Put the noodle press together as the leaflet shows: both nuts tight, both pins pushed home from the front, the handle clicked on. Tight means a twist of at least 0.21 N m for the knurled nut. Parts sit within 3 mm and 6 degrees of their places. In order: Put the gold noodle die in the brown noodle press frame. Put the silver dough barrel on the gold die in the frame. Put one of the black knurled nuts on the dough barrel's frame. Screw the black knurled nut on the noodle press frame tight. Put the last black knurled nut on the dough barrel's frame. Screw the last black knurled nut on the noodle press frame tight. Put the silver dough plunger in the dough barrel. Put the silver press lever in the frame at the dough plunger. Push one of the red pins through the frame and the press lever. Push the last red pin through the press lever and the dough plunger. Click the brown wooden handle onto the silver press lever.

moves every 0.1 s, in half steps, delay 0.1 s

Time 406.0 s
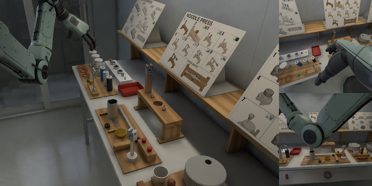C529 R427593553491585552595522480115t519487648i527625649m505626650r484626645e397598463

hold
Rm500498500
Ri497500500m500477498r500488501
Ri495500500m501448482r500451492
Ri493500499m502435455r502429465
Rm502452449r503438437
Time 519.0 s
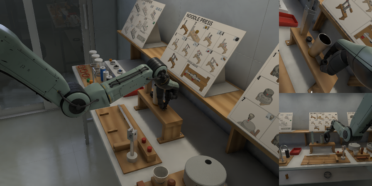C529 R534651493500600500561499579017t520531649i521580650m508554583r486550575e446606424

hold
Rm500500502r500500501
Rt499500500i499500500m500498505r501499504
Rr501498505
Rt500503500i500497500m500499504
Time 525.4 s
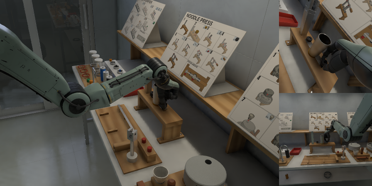C529 R534651494500600500561499579006t510538649i529573651m508553584r486550575e446606424

Rt512511497i495490497
Rt510512497i497489497
Rt504499500i498501500
Rt501496499i499504499
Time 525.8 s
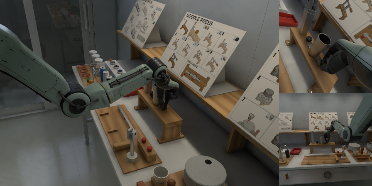C529 R534651493500600500561499579011t519535649i522577651m508553584r486550575e446606424

Rt499496499i501504499
Rt494498500i506501500
Rt487503500i512497500
Rt484508500i515493500
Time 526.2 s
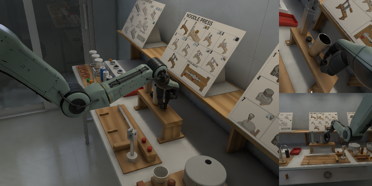C529 R534651493500600500561499579017t516531649i525580650m508553584r486550575e446606424

Rt487510500i511491500
Rt496510500i504491500
Rt504511499i497490498
Rt510512499i494488497
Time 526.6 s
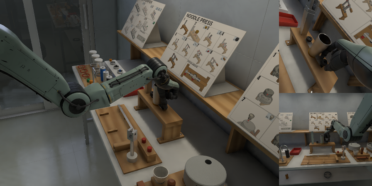C529 R534651493500600500561500579001t502541649i538570650m508553584r486550575e446606424

R500500500t511507500i495492498
Ri495493498
Rt511506499i494493497
Rt511506498i494493496
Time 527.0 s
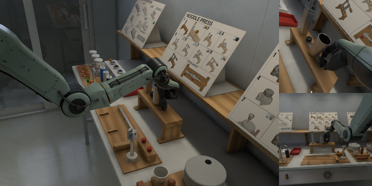C529 R534651493500600500561499579001t505541649i535570651m508553584r486550575e446606424

Rt512507497i493493496
Rt512508497i493492496
Rt512509497i493492497
Rt511510497i494491497
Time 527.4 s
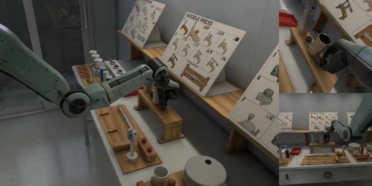C529 R534651493500600500561499579007t512537649i527574650m508553584r486550575e446606424

Rt510511497
Rt504499500i497501500
Rt502496500i499504500
Rt501495500i500505500
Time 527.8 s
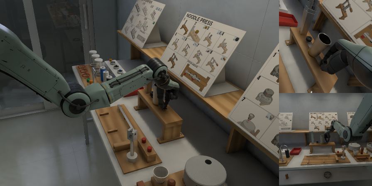C529 R534651493500600500561499579011t519535649i521576650m508553584r486550575e446606424

Rt497497500i504503500
Rt490501500i510499500
Rt484506500i515494500
Rt484509500i514492500
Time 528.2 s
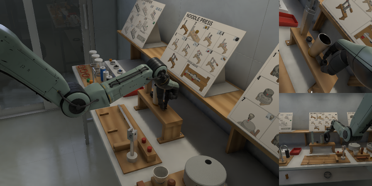C529 R534651493500600500561499579015t513532649i528579650m508553584r486550575e446606424

Rt492509499i508492499
Rt501510499i499491498
Rt509512499i494488497
Rt509510499i493489497
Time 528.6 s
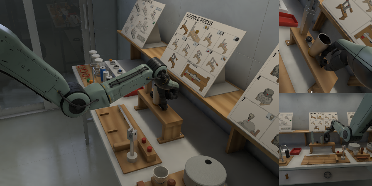C529 R534651493500600500561500579000t503543649i537569649m508553584r486550575e446606424

Rt510506500i495493498
hold
Rt512505499i495494497
Rt512506498i494494497
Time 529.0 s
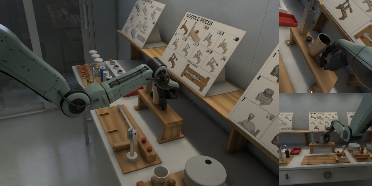C529 R534651494500600500561499579000t505542649i534569650m508553584r486550575e446606424

Rt513506498i493494497
Rt513508497i493493497
Rt513509497i493491497
Rt512510497i495490497
